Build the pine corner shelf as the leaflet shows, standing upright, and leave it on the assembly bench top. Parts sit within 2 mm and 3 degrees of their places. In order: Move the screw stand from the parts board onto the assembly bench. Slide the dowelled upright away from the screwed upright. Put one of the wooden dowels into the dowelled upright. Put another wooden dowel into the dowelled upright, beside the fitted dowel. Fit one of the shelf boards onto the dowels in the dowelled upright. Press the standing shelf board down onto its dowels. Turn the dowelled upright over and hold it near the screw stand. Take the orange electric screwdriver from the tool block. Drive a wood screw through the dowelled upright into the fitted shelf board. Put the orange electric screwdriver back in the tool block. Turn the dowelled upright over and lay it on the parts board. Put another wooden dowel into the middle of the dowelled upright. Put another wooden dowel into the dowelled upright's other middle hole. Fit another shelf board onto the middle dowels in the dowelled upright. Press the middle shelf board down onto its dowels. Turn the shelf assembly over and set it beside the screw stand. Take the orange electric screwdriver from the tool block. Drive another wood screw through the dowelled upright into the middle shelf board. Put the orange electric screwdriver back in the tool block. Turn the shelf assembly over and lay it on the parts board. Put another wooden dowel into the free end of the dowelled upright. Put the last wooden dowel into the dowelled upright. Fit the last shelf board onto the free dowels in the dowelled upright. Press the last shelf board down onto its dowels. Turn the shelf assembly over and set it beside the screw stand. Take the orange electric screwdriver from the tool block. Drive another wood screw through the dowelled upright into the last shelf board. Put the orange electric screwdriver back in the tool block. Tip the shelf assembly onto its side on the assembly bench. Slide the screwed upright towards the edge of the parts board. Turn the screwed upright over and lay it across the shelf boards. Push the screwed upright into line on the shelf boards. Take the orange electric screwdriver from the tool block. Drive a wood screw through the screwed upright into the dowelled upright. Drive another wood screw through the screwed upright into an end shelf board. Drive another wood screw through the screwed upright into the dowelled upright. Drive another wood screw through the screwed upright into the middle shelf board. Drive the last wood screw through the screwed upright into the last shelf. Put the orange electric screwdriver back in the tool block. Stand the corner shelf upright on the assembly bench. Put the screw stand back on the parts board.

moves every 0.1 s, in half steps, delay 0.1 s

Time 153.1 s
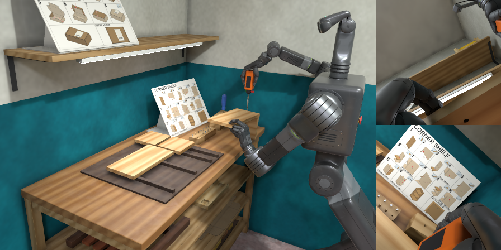C520 R589596693497600502413497550036t514519624i520570625m505571626r488568622l472567609e684574671 L560638633427480565484598513011t515465623i523439624m508440625r490457556l478458551e575640535

hold
hold
hold
R502514499
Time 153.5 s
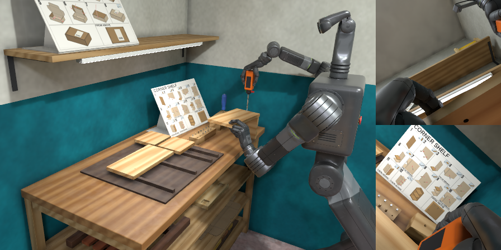C520 R589596693497600502413497550036t514519624i521570625m505571626r488568622l472567609e684574671 L560638633427480565484598513011t515465623i523439624m508440625r490457556l478458551e575640535

Rt503524495r500496499
hold
hold
hold
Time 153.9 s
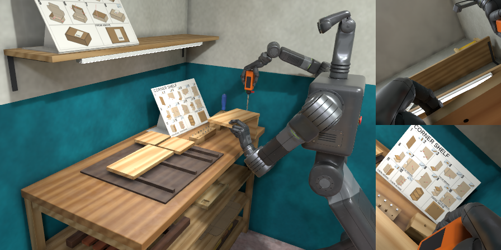C520 R589596693497600502413497550036t514519624i521570625m505571626r488568622l472567609e684574671 L560638633427480565484598513011t515465623i523439624m508440625r490457556l478458551e575640535

hold
R499514498 Lt501478491m497518490
R499518498
R502524499t504524495
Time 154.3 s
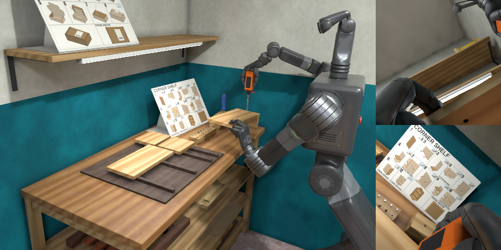C520 R588596693497600502413497550036t514519624i521570625m505571625r488568622l472567609e684574671 L560638633427480566484598513011t514465623i522439624m505440625r490457556l478458551e575640535

R502530499 Lt503477491m502520489
R502532499t503526493i499485496m499491497
R502534499
R501536502 Lm505520488
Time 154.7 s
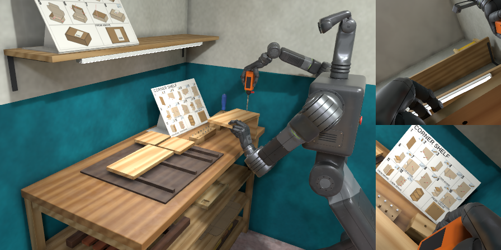C520 R589597692496600502413496549036t514519624i521570625m504571625r488568621l472567609e685574671 L560638633427480566484598513011t512466623i522440624m499441625r490457556l478458551e575640535

R501536502
R501538502
R501538502 Lt501476490m498517491
Lm497516492
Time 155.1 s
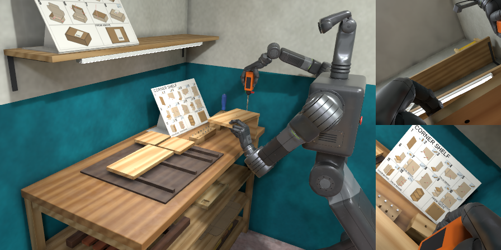C520 R588597692496600502413496549036t513519623i521570625m504571625r488568621l472567609e685574671 L560638633427479565484598513011t516466624i522439624m509441625r490457556l478458551e575640535

R501538504
R501540502 Lm499518490
Lm497517491
hold
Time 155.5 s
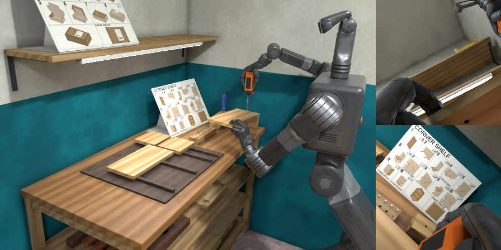C520 R588598692496600502413496549036t513519623i521570625m504571625r488569621l472567609e685574671 L560638633427479565484598513011t515466623i522439624m507440625r490457556l478458551e575640535

hold
R503538501 Lt502476490m500518490
R503540501
hold
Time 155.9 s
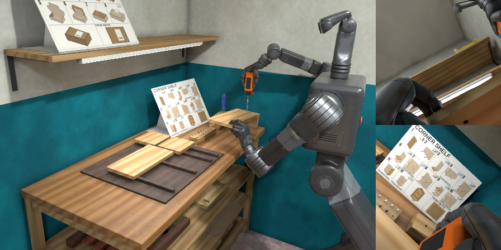C520 R588598692496600502413496549036t513519623i521570625m504571625r488569621l472567609e685574671 L560638633427479565484598513011t514466623i522439624m506440625r490457556l478458551e575640535

hold
hold
R501538504
R501540504
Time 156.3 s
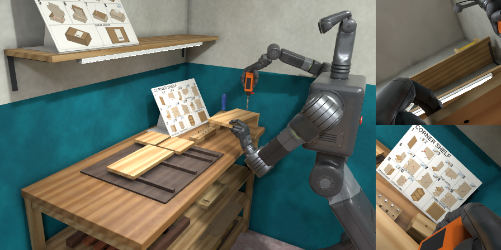C520 R588598692496600502413496549036t512519623i521570625m504571625r488569621l472567609e685574670 L560638633427479565484598513011t515466623i522439624m508440625r490457556l478458551e575640535

hold
R503540501
hold
hold
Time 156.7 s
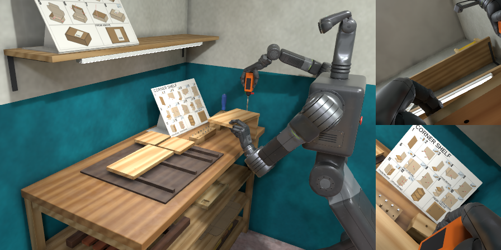C520 R588599692496600502413496549036t512519623i521570625m504571625r488569621l472567609e685574670 L560638633427479565484598513011t515466623i522439624m508440625r490457556l478458551e575640535

hold
R503540503
hold
R503540501
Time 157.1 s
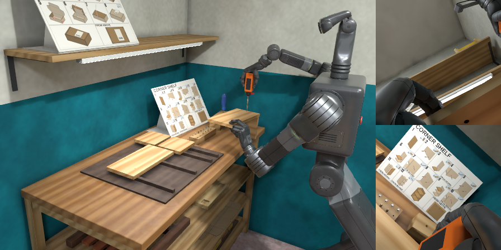C520 R588599692496600502413496549036t512519623i521570625m504571625r488569621l472567609e686574670 L560638633427479565484598513011t515466623i522439624m508440625r490457556l478458551e575640535

hold
R501540504r500497499
R501540504
hold
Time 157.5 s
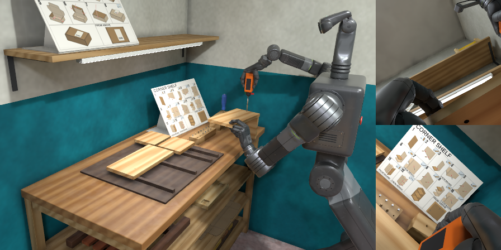C520 R588599692496600502413496549036t512519623i521570625m504571625r488569621l472567609e686574670 L560638633427479565484598513011t515466623i522439624m508440625r490457556l478458551e575640535

R503540501
R503540503
R503540503 Lt503476489i500502499
R503540503
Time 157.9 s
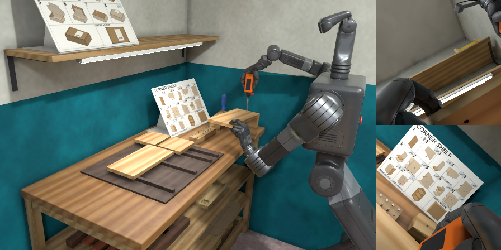C520 R588600692496600502413496548036t511520623i521570625m504572625r487570621l472567609e686575670 L560638633427479565484598513011t515466623i522439624m508440625r490457556l478458551e575640535

hold
R503540503
R503540503
R503540503
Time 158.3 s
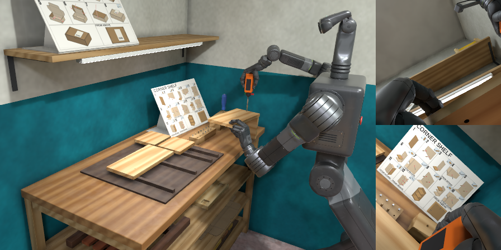C520 R588600692496600502413496548036t511520623i521570625m504572625r487570621l472567609e686575670 L560638633427479565484598513011t515465623i523439624m508440625r490457556l478458551e575640535

R503540503
R503540503
R503540503
R503540503
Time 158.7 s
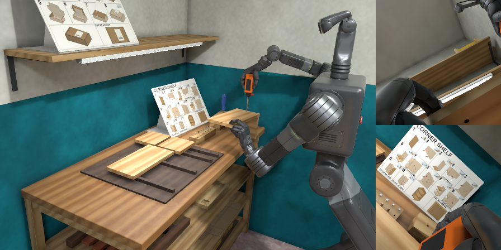C520 R588600692496600502413496548036t511520623i521570625m504572625r487570621l472567609e686575670 L560638633427479565484598513011t515465623i523439624m508440625r490457556l478458551e575640535

R503540503
R503540503
R503540503
hold
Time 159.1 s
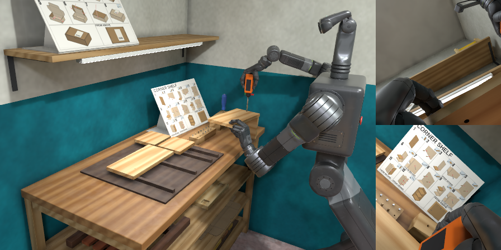C520 R588601692496600502413496548036t510520623i521569625m504572625r487570621l472567609e686575670 L560638633427479565484598513011t515465623i523439624m508440625r490457556l478458551e575640535

R503540503
hold
R504540505
R504540505
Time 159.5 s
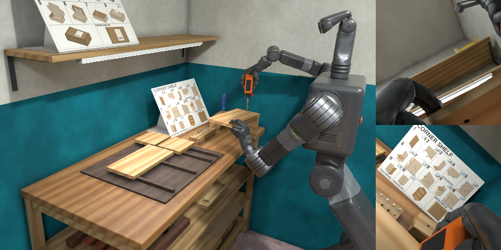C520 R588601692496600502413496548036t510519623i521569625m504572625r487570621l472567609e686575670 L560638633427479565484598513011t515465623i523439624m508440625r490457556l478458551e575640535

hold
R503540503
hold
hold
